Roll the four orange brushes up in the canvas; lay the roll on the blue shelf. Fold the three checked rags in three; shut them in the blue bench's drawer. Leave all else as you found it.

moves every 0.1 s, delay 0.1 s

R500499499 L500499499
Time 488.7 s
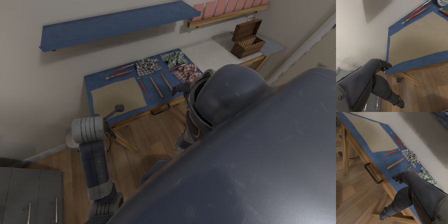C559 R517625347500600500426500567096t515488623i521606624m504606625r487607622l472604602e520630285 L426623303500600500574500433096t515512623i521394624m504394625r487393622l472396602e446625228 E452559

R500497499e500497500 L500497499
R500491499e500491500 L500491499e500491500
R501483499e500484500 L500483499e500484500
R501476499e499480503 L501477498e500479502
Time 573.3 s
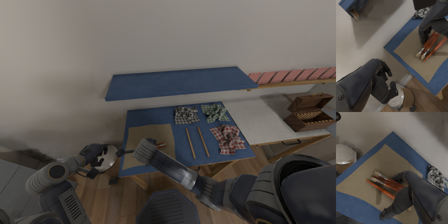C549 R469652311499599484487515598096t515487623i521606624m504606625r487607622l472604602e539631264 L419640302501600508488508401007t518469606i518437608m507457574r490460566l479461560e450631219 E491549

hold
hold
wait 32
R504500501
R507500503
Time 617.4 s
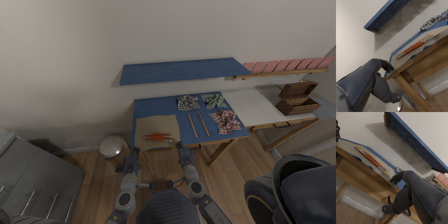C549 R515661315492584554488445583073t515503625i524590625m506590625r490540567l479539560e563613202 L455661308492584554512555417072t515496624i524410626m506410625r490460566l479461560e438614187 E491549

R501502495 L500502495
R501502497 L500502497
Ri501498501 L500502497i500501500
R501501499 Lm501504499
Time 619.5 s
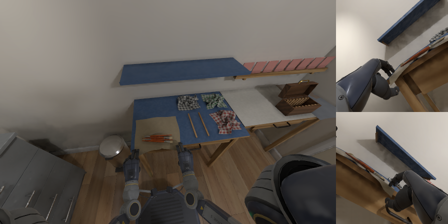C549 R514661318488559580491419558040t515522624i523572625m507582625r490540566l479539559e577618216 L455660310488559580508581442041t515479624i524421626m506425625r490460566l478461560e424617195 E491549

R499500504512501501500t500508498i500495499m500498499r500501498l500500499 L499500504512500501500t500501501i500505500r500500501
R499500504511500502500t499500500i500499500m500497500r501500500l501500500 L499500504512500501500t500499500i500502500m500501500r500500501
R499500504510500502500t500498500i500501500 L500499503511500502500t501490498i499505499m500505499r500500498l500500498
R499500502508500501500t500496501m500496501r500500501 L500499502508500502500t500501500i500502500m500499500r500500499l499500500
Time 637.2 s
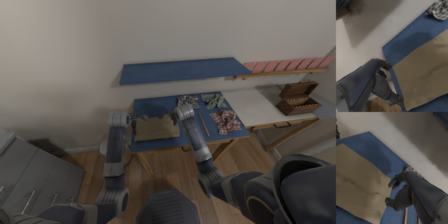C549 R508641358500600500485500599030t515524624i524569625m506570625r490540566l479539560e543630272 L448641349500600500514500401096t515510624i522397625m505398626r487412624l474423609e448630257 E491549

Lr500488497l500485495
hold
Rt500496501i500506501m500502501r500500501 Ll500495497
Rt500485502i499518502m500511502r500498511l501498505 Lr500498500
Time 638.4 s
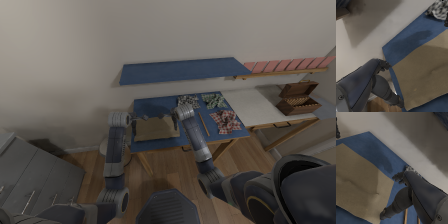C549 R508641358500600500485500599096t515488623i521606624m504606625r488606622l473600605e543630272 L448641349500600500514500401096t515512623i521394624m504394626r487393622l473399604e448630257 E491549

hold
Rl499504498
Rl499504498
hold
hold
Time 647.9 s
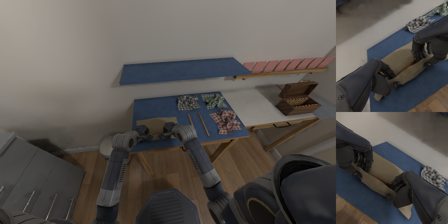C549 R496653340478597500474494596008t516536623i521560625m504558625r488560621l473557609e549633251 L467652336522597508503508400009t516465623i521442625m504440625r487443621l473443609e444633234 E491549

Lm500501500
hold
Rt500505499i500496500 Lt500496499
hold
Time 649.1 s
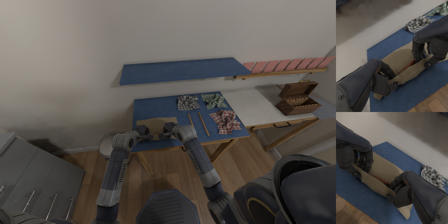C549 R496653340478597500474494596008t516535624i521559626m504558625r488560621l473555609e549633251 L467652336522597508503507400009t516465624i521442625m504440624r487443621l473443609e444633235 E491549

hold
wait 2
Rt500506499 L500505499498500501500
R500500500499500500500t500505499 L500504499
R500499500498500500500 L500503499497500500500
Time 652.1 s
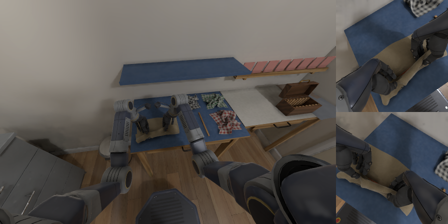C549 R494649349486582444475552582005t515537623i521557625m504556625r488562621l473554609e537621289 L466649344530582450501448415008t515465624i521442625m504442625r487441621l472439609e450622275 E491549

R499502504494500499500 L500502504494500499500
R499502504493500499500t500501500 L499502504494500499500
R500502504493500499500 L499502503494500499500
R500502504495500499500 L499502503494500499500
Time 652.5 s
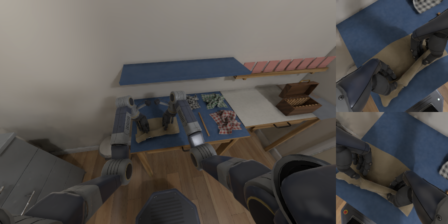C549 R494650351487575435476561576005t515537623i521557625m504556625r488562621l473554609e535617295 L465650346531576442500439420008t515465624i521442625m504442625r487441621l472439609e450618280 E491549

R500502503496500499500r500501500 L500502502495500499500
R500501502496500499500 L500501502497500500500
R500501501497500500500t500499500 L500500501498500500500
R500500501i499500500 L500500500498500500500
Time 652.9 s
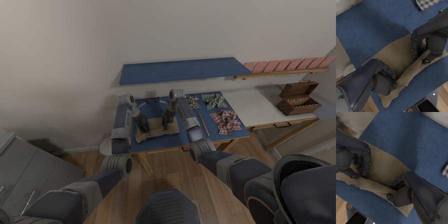C549 R494651352488571431477566572005t515537624i521557625m504556625r488563621l473554609e534614298 L465650347532572438499435424008t515465624i521442625m504442625r487441621l472439609e449615283 E491549

R500500500499500500500r500501500 L500500500
hold
Rt500501500i500499500
Rt500502500
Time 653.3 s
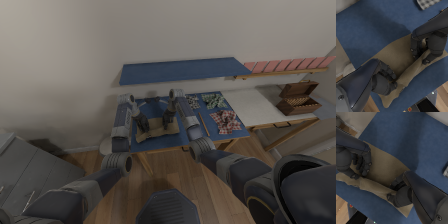C549 R494651352488570430477566571006t515536624i520557625m504556625r488564621l473554609e534614298 L465650347532571437499434425008t515465624i521442625m504442625r487441621l472439609e449615284 E491549

hold
Rt500501500
Rr500501500 L500500499
Rt500499500l500499500
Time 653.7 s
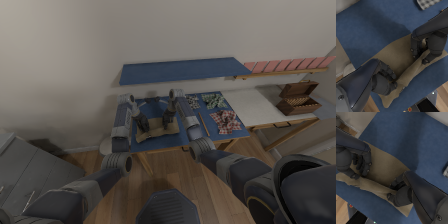C549 R494651352488571430477566571004t515537624i520557625m504556625r488564621l473554609e534614298 L465650347532571437499434425008t515465624i521442625m504442625r487441621l472439609e449615284 E491549

Lt500505500i500495500m500495500r500495500l500495500
L500498499t500513500i500486500m500487500r500491500l500491500
Ri501500500r500501500 L500496499t500520500i500480500m500485500r500485500l499483500
L499493500m500486500l499484500
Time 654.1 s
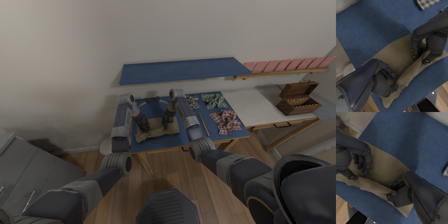C549 R494651352488571430477566571005t515536624i520557625m504556625r488565621l472553609e534614298 L465650347532571437499434425025t515473624i521433625m504433625r487434621l472432609e449615284 E491549

L499490501t500509500m500490500r500489500l500489500
Rt500499500 L498487501
L498485500
L498485498503500501500
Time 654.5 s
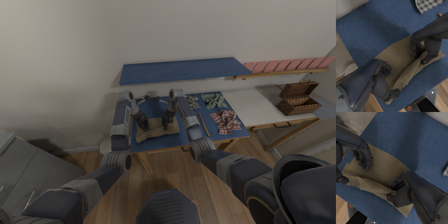C549 R494651352488571430477566571006t515535624i521557625m504556625r488565621l472553609e534614298 L464645348532571437499434425050t515486624i521421625m504420625r487421621l472418610e449613286 E491549

L498486495506501502500
Rt500501500 L499490490509502502500
Rt500502500 L499493487511502503500
L499495487512502504500
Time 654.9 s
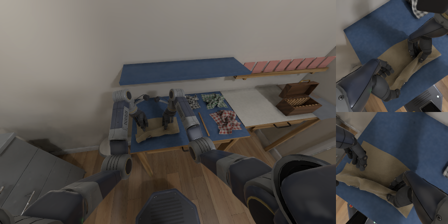C549 R494651352488571430477566571006t515536624i521557625m504556625r488565621l472553609e534614298 L464640345528580447500445417050t515486624i521421625m504420625r487421621l472418610e449618280 E491549

Rt500501500 L500495487512502504500
L500495486512502504500
Rr500501500 L499495486513502504500
Rt500499500 L499495486513502503500
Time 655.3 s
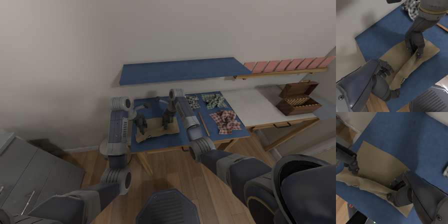C549 R494651352488571430477566571005t515536624i521557625m504556625r488565621l472553609e534614299 L463639340521591463500462407050t515486624i521421625m504420625r487421621l472418610e449625270 E491549

L499495486512502503500
L499495486512502504500
L500496486512502504500
L500496487512501504500
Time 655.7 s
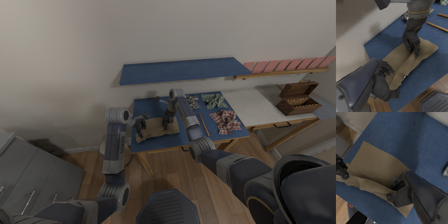C549 R494651353488571430477566571006t515535624i521557625m504556625r488565621l472553609e534614299 L462637335515597481499481402050t515486624i521421625m504420625r487421621l472418610e448629258 E491549

L500496486512501504500
L500497485513502504500
L500498484513501504500
L500500482512500504500
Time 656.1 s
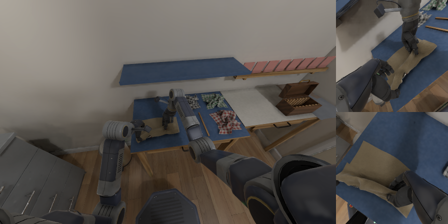C549 R494651353488571430477566571006t515535624i521557625m504556625r488565621l472553609e534614299 L462636329508600501498501400050t515486624i521421625m504420625r487421621l472418610e446633242 E491549

L502502480512500505500
L502503479512500505500
L502503479512500505500
L502503481511499504500
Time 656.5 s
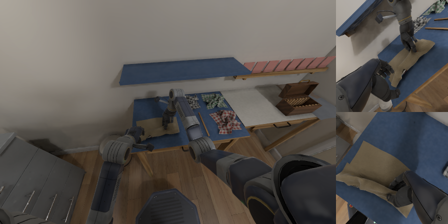C549 R494651353488571430477566571006t515535624i521557625m504556625r488565621l472553609e534614299 L462637322502599517497517401050t515486624i521421625m504420625r487421621l472418610e442632227 E491549

Rr500501501 L502502483510499504500
L501502486508500503500
L502502489506500502500
L502501493504500502500e491493487
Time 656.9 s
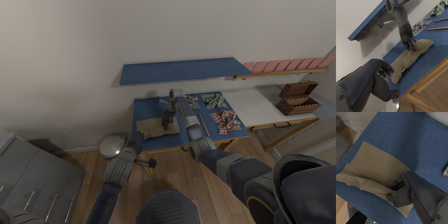C549 R494651353488571430477566571006t515535624i521557625m504556625r488566622l472553609e534614299 L463638316496595532497531405050t515486624i521421625m504420625r487421621l472418610e436627207 E491549

Rr499500500 L501500495503500501500e493496493
Le497498496
hold
hold
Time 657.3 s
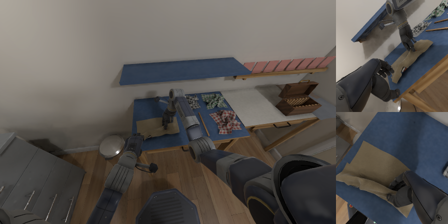C549 R494651353488571430477566571006t515535624i521557625m504556625r487565622l472553609e534614299 L463638315495594534497534406050t515486624i521421625m504420625r487421621l472418610e434625205 E491549

hold
L500500499
hold
Li500499500
Lt515492501i500489500m500496501r500499500
Lt541473494i502468495m500480502r499487501l499497499
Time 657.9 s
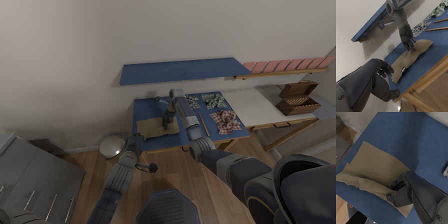C549 R494651353488571430477566571006t515535624i521557625m504556625r487565622l472553609e534614299 L463638315495594534497534406050t516486624i521420625m504420625r487421621l472418610e434625205 E491549

Lt552451478i504451483m500457497r498464497l495484495
Lt536436461i505454476m500440482r496447484l492473488
Lt500434455i503474483m500455480r497456480l491470482
Lt484457470i501489491m501477485r498478486l494480486
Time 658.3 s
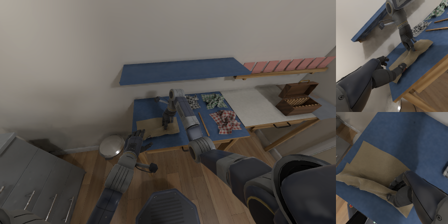C549 R494651353488571430477566571006t515535624i521557625m504556625r487565622l472553609e534614299 L463638315495594534497534406047t574427596i526367606m504365617r484374613l465396602e434625205 E491549

Lt484480487i501493493m501490491r499490491l497489491
Lt491496499m500494494r499493493l498493493
Lt498499500m500495495
L501501499t501501501l499497496
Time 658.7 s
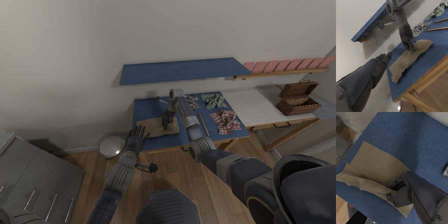C549 R494651353488571430477566571006t515535624i521557625m504556625r487565622l472553609e534614299 L463638315495594534497534406028t556396574i527358598m504349604r483357599l461379588e434625205 E491549

L502502500501500500500t500499500
L502504501502499500500
L503506501502498500500t500500499
L504509501503497500500t498499500
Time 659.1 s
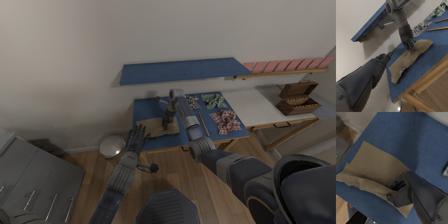C549 R494651353488571430477566571006t515535624i521557625m504556625r487565622l472553609e534614299 L463639315495593536498535407030t557397574i527357597m504347602r482356598l460377585e434625204 E491549

L505510502503497499500t499499500
L505511502503497499500
L506511502504497499500
L506512501504497499500t501501500
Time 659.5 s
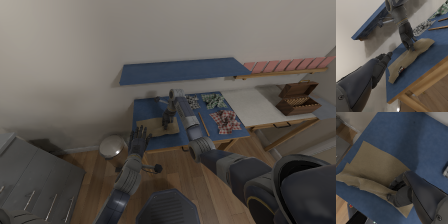C549 R494651353488571430477566571006t515535624i521557625m504556625r487565622l472553609e534614299 L466645317494591540503541409029t557396574i527357597m504347602r482356598l460377585e434625203 E491549

L505511501504497499500
L505511502504497499500t499500500
L505511502503497499500
L505511502503498499500
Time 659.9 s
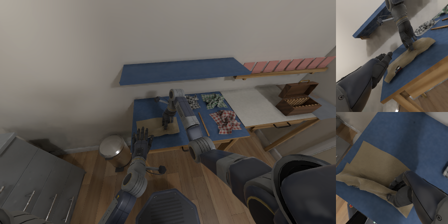C549 R494651353488571430477566571006t515535624i521557625m504556625r487565622l472553609e534614299 L468650318494589545508545411029t556396574i527357597m504347602r482356598l460377585e435624203 E491549

L504511502503498499500
L504512501502498500500
L504512501502498500500
L504512501502498499500
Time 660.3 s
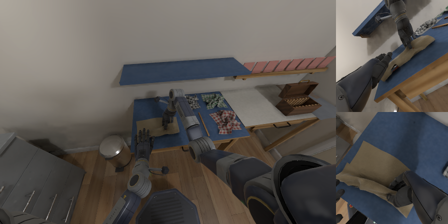C549 R494651353488571430477566571006t515535624i521557625m504556625r487565622l472553609e534614299 L469655319493588548511548413029t556396574i527357597m504347602r482356598l460377585e436625203 E491549

L503512501502499499500
L502511501
L502511501
L501510501
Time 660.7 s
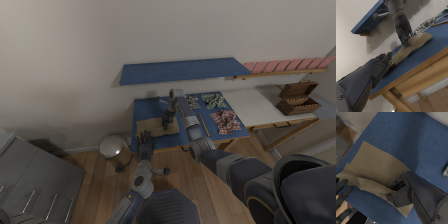C549 R494651353488571430477566571006t515535624i521557625m504556625r487565622l472553609e534614299 L471660320493587549512550414029t556396574i527357597m504347602r482356598l460377585e436625204 E491549

L501508500500499500500
L500505499
L500503499
hold
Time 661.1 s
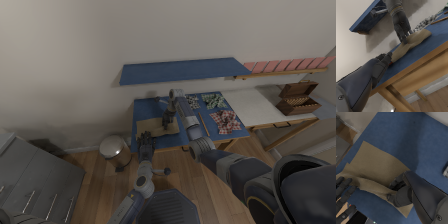C549 R494651353488571430477566571006t515535624i521557625m504556625r487565622l472553609e534614299 L471664320493587549513550414029t556396574i527357597m504347602r482356598l460377585e436626205 E491549

hold
L501501499
hold
hold
L500500499
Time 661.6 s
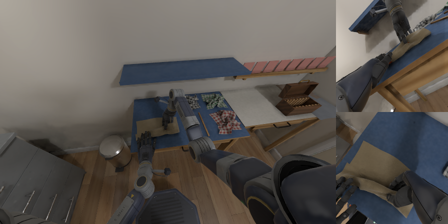C549 R494651353488571430477566571006t515535624i521557625m504556625r487565622l472553609e534614299 L471664320493587549513550414029t556396574i527357597m504347602r482356598l460377585e436626205 E491549

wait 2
L500501499
hold
L500501500
hold
